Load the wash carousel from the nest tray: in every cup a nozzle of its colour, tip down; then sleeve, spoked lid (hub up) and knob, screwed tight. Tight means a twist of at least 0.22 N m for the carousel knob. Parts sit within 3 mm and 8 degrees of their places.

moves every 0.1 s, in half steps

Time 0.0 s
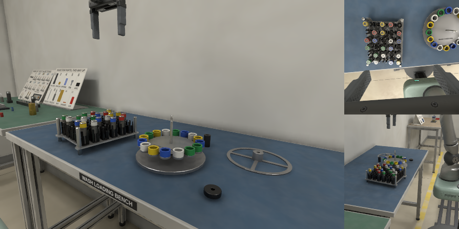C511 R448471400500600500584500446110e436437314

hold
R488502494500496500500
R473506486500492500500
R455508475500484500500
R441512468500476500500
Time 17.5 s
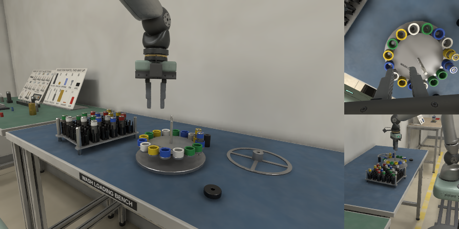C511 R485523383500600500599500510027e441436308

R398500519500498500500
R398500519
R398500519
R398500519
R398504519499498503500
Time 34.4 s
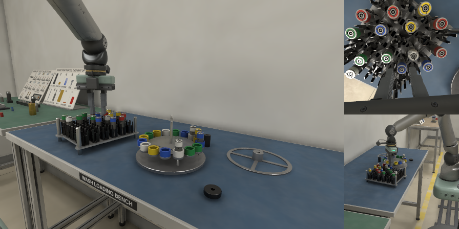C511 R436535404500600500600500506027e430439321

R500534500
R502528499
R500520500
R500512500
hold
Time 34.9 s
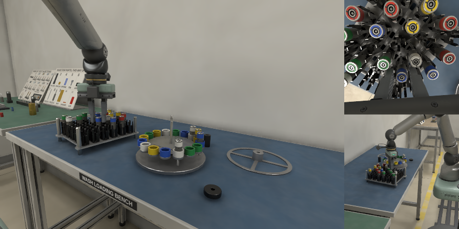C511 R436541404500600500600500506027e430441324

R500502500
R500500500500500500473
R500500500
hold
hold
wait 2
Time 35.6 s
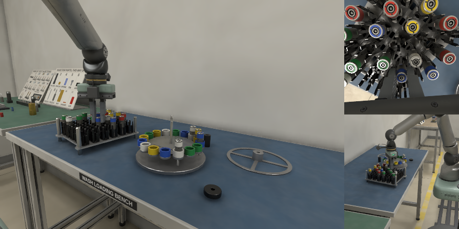C511 R436541404500600500600500506018e430441324

R500474500
R500446500500502500500
R504422498502512499500
R510410493500522500500
R531420477500528500500
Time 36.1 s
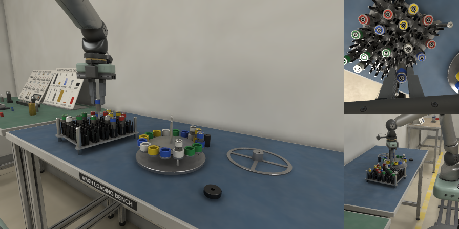C511 R438523403500600500600500495018e431438317

R555442461500530500500
R572468446500530500500
R578490441500530500500
R579498438498532501500
R582500439498534501500
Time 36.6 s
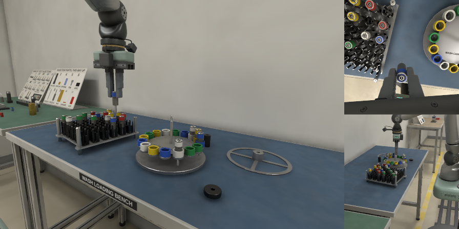C511 R458517387499600500594501465018e436435303

R582500439499534498500
R582500439499532498500
R581498437500532500500
R581500437500532500500
R579502438500532500500
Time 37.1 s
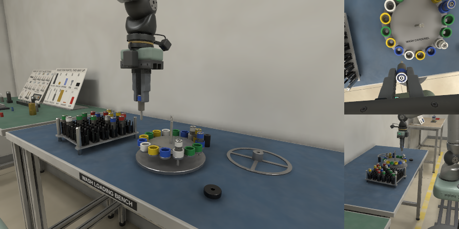C511 R479517371500600501580501439018e439433293

R579508443499530498500
R570530447497528499500
R556550456498526501500
R535554475500518500500
R514544491501510497500
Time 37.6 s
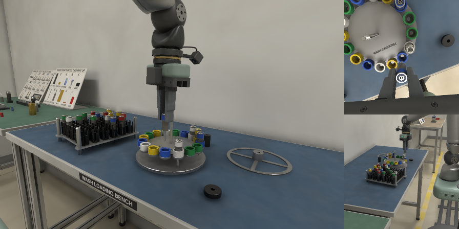C511 R496527358500600500561500421018e441434295

R502524499
R500506500500500500500
hold
hold
R500516500
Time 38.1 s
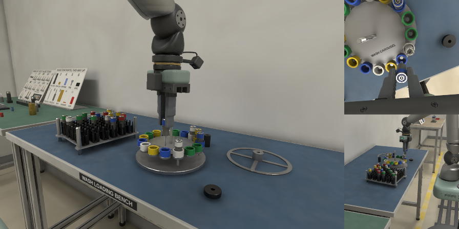C511 R496530358500600500561500421018e441434296

R500534500
R498544501
R498544501
R500538500
R502526499
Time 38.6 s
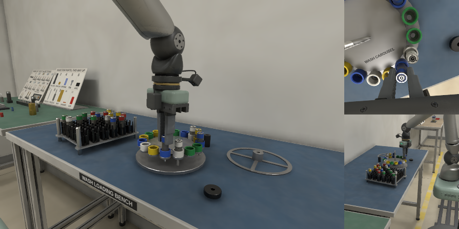C511 R496541358500600500561500421018e442435302

R500516500e496502515
R500510500500500500510
R498504501500500500509
R500500500500500500500
hold
hold
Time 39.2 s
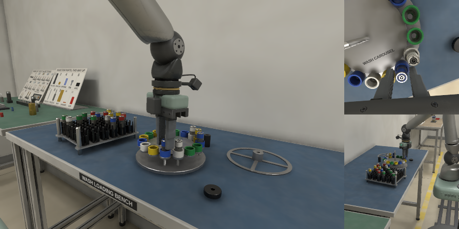C511 R496543358500600500561500421027e442435305

hold
R500474500
R496448502500498500500
R473438513500488500500
R445444528500478500500
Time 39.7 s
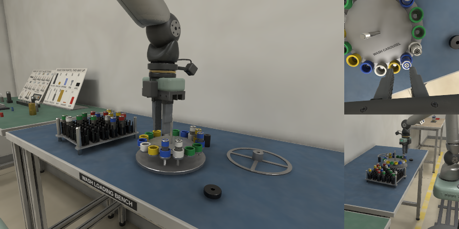C511 R493534360500600500564500423027e441434298

R423464539500472500500
R412486544500470500500
R408498548498470501500
R406502549498470501500
R406502549501468502500
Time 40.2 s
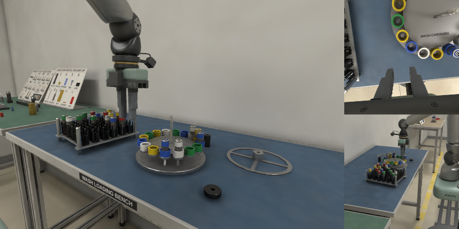C511 R467529374500600500585499447027e438434296

R408500548501468502500
R408500548500468500500
R405500547500466500500
R405498547501466502500
R408500548501468502500
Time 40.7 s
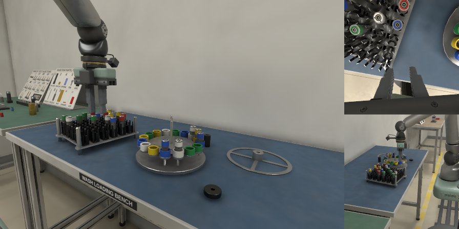C511 R440529387500600500597500477027e434434303

R408502548500470500500
R405502547500470500500
R408502548501472502500
R413506546501474502500
R430514535501482502500e470514539
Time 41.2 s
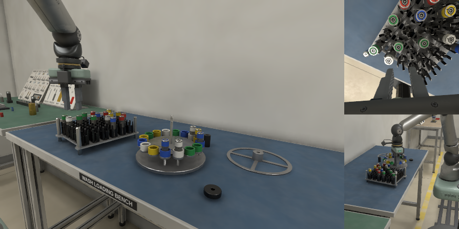C511 R415530400500600500600500503027e428438315

R454520524500490500500
R478514510
R495506503
hold
hold
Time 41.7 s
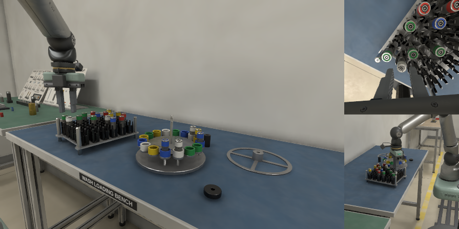C511 R411532402500600500600500506027e424439320

R501514502
R501530502
R500534500
R500528500
R500520500
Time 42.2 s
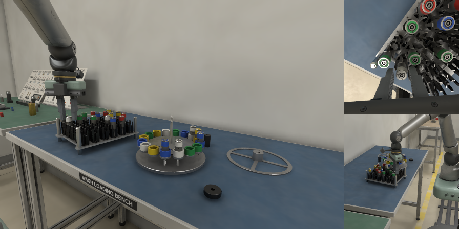C511 R411540402500600500600500506027e423440322

R500512500
hold
R500502500
R500500500500498500473
R500500500
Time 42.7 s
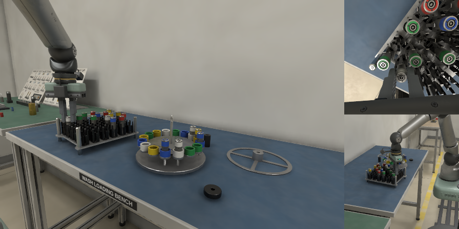C511 R411541402500600500600500507018e423441323

hold
hold
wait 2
R500474500
R500444500
R504418498
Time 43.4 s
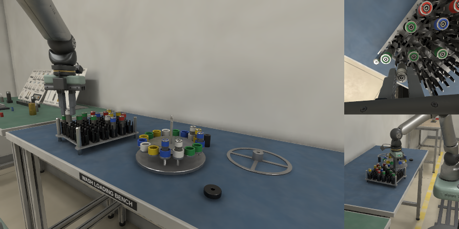C511 R411535402500600500600500507018e424440320

R513408494
R539420479
R568444466
R587472459
R592492456
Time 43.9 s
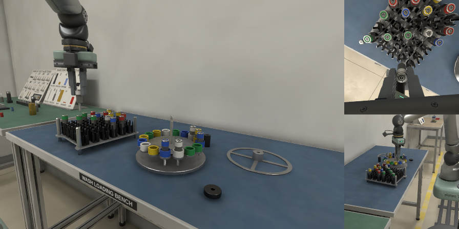C511 R427517394500600500600500507018e431435308

R593500454500500500500
R595500453
R595498453
R593500454
R593500454
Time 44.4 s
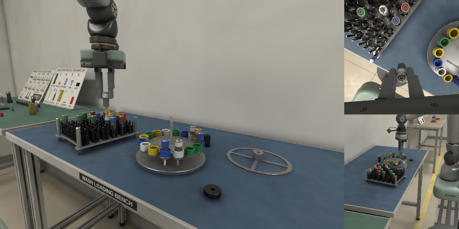C511 R454517381500600500600500507018e436434296

R594500456
R595502453
R593506454
R582528459
R569550468
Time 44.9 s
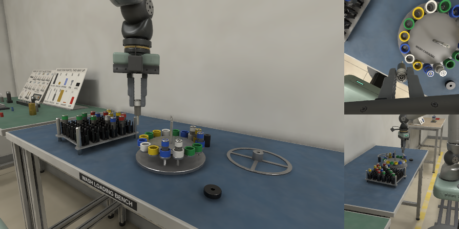C511 R478521369499600500600501507018e439433292

R542554480
R516546492
R502526499
hold
hold
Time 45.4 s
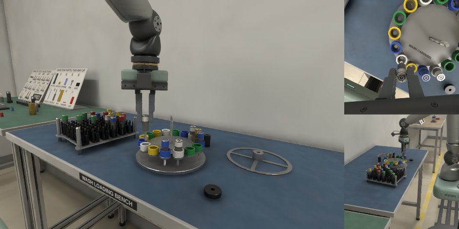C511 R482529367500600500600500507018e440434296

R500500500
R500502500
R500516500
R500532500
R500542500
R500544500
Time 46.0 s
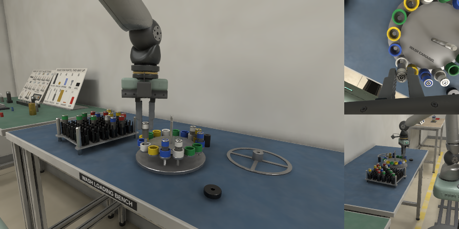C511 R482536367500600500600500507018e440434300

R500538500
R500528500
R500516500
R500508500500500500510
R500504500500500500509
